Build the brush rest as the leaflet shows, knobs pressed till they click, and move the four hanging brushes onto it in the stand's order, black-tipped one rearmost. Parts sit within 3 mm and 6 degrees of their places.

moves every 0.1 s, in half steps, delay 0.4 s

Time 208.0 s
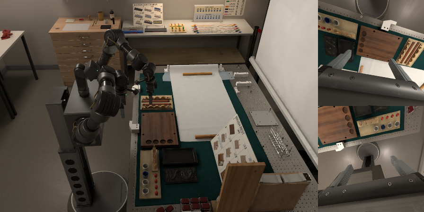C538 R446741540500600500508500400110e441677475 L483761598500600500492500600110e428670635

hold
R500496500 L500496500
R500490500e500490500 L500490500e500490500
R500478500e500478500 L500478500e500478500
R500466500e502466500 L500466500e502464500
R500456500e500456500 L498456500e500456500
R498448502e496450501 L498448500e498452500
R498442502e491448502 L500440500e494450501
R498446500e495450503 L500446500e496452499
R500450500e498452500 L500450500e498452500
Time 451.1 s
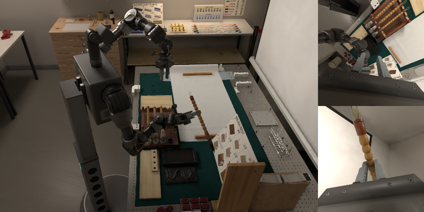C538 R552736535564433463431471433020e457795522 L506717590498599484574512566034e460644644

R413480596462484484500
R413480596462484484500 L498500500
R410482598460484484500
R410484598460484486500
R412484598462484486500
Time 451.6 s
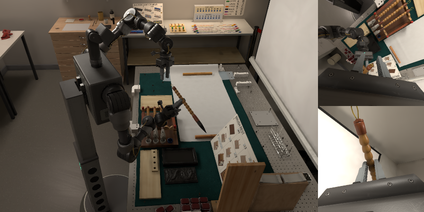C538 R531730558559419494436458436020e452796510 L506715587498598482571514569034e459643642

R418486591464486486500
R431490576470488488500
R448494555478490489500e526496495
R471498533487492493500
hold
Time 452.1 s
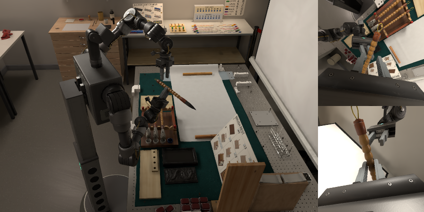C538 R510725581549416526438446443020e455795501 L506715586498598483571513569034e459643642

hold
hold
hold
hold
hold
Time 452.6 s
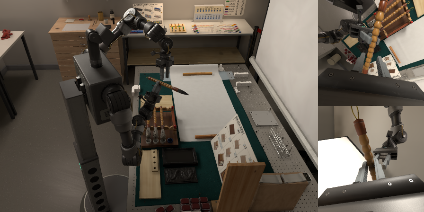C538 R499724592541419542438442447020e459795501 L506715586498598483571513569034e459643642

R500498500 L498516498
L497532493
L498548491502502502500
L498550491
L498546491
L497536493
L498520498
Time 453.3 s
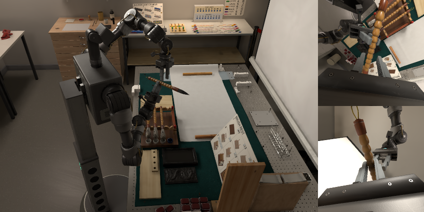C538 R499724592541419542438442447020e459795501 L506717586498598483571513569034e460645642

hold
hold
hold
L500498498500500500466
hold
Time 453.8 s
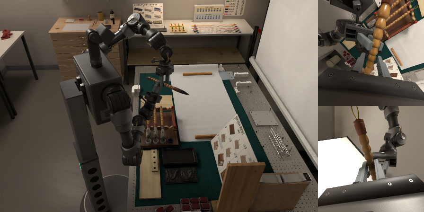C538 R499724592541419542438442447020e459795501 L505727584497599483571514569034e464651642

hold
hold
hold
hold
hold
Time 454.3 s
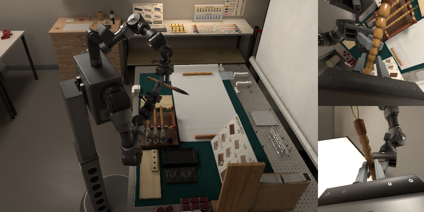C538 R499724592541419542438442447020e459795501 L506727584497599483571514569023e464651642

hold
R500500500500500500510
hold
hold
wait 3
R490520490
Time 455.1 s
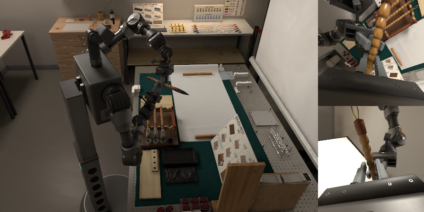C538 R499724592541419542438442447030e459795501 L506727584497599483571514569021e464651642

R482540476
R490552457504502503500 L498500500
R510548441509504504500 L498500502
R542542425515508505500 L501508513
R564532415521508506500 L504516529500502498500
R581522413523510509500 L509528547
R587514414523510509500 L510536561500504500500
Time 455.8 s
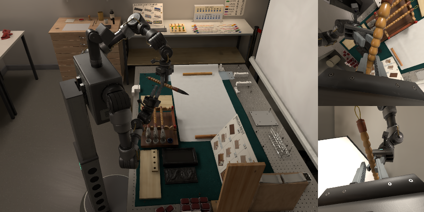C538 R498731587542419541439442447030e455794495 L505727584497599483571514569021e464651642

R589512414523510509500 L511542568500506500500
R592510413525510509500 L510544569500506498500e495516542
R592514413529512510500 L509550567502506498500e496520540
R590518412530512512500 L507552563502508498500
R588522412532514513500 L508556559502510498500
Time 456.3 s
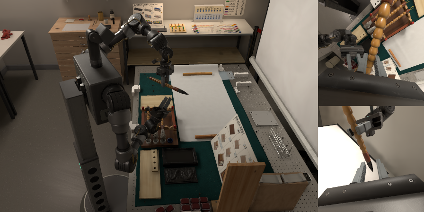C538 R515737566549416524438448442030e451794489 L507733594497599484573513567021e464653649

R590526410534514515500 L510560559502510498500
R590530412536516516500 L511564555502512498500
R587534416538516514500 L510566551504512499500
R582536419540516514500e526500573 L509570545504514499500
R578536420540514516500e533496568 L508572540504516499500
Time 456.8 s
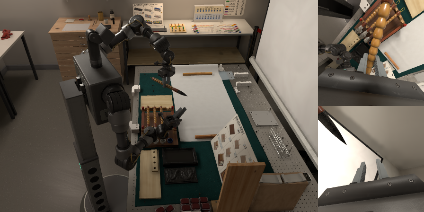C538 R536742545556417499436457436030e450795496 L509746609498599485577511562021e464659658

R575536422538514516500 L507574536503516496500
R573538425538516516500 L508574532503516496500
R570540427538516514500 L507578528505518497500e515540499
R569540431540516514500 L507580524505520497500
R569542431540514516500 L507580518505520497500
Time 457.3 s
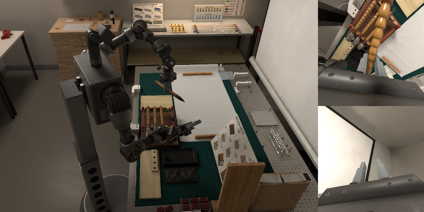C538 R556750525563429469432469433030e455796512 L512763621496599488584509553021e466669663

R567542432540514516500 L505582515505520497500
R565544434538514516500 L505582513505522497500
R564542436538514514500 L504582509505522497500
R562544437538514514500 L505582505505522497500
R562544439540516514500 L506584501505522497500e513570486
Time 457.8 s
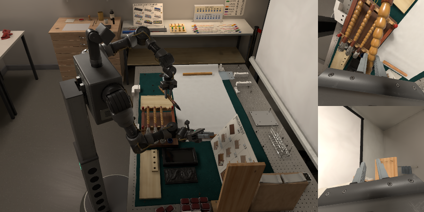C538 R572759508564450442427482434030e466792526 L513782627497600492592506539021e470680663

R559544441538514516500 L505582497505522497500e510582490
R559542443538514516500 L503582496505522497500
R554542446536514514500 L503572496505520497500
R551540451534514513500 L503564495505518497500e502554480
R541534459529510510500 L501550494503514496500e500550490
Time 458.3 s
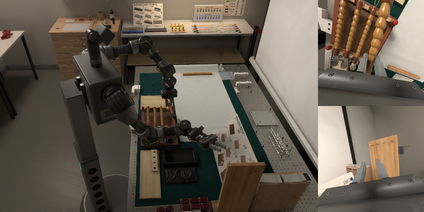C538 R587770492560477423420493440030e482785535 L515802628498600496598503521021e474694660

R529524469523506509500 L501536496502510498500e500536490
R513512484513504505500 L500520498e499520494
R505502495
hold
hold
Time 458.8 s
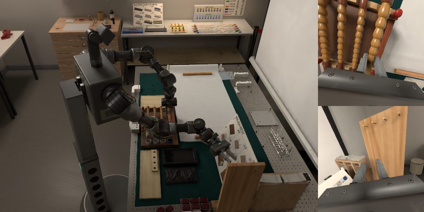C538 R599779480552504415415499448030e501774538 L515818627500600499600501507021e475710656

hold
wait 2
L498514500
L498530500
L500540500
L502536500502500498500
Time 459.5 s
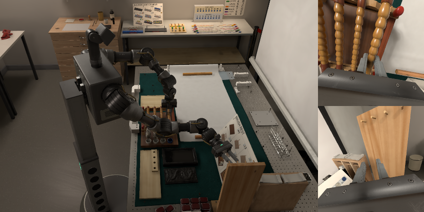C538 R601780479551509414414500449030e504772538 L515820627500600500600500505021e475713655

L500528500e495532495
L498520500e494528499
L498518502
L500516502
hold
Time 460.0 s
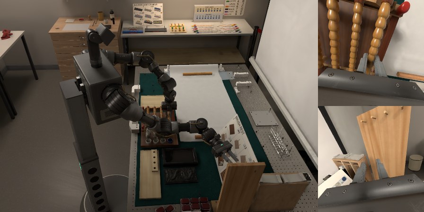C538 R601780479551509414414500449030e504772538 L516827627500600500600500505021e475718653

hold
hold
L500500500500500500511
hold
hold
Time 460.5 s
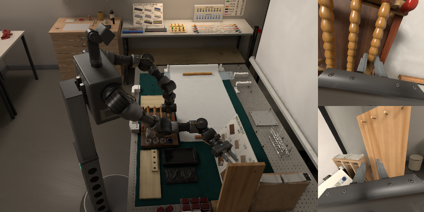C538 R601780479551509414414500449030e504771538 L515831627500600500600500505021e474723652

hold
hold
hold
L498476500
L498450502
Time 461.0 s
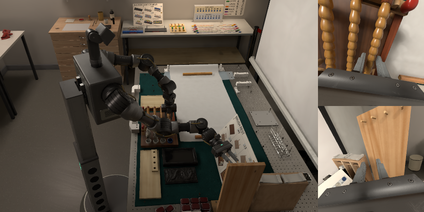C538 R601780479551509414414500449030e504771538 L516831627500600500600500505032e474723652

L494424509
L486414520
L472412535
L459416549e474430574
L451424559e465432579
L450432563e460438575
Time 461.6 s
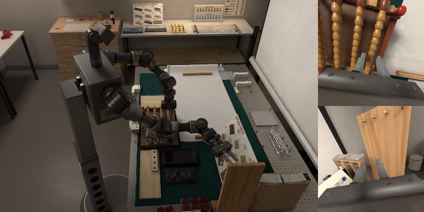C538 R601780479551509414414500449030e504771538 L515821628500600501600500505032e474717656

L458448553e465450560
Re498504498 L470462537e473468541
L484480519
hold
L500498500
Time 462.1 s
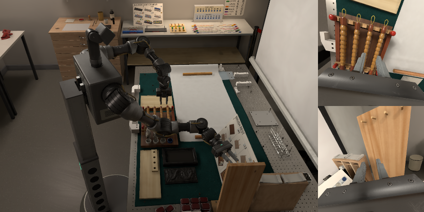C538 R601780479551509414414500449030e504771538 L505802640501600501600499505032e467701673

R500500500
hold
hold
hold
hold
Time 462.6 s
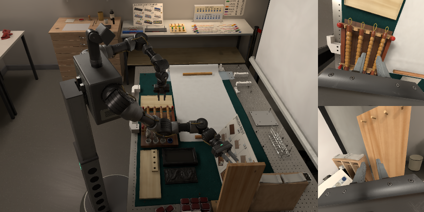C538 R601780479551509414414500449030e504772538 L502798644500600500600500505032e464696679

hold
hold
hold
hold
hold
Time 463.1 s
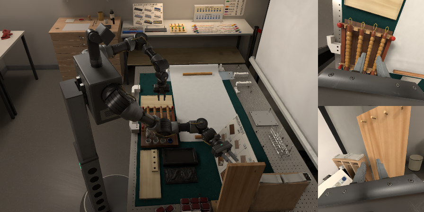C538 R601780479551509414414500449030e504772538 L502798644500600500600500505032e464696679

hold
hold
hold
hold
hold
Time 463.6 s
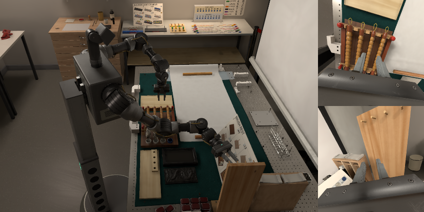C538 R601780479551509414414500449030e504772538 L502798644500600500600500505032e464696679

done
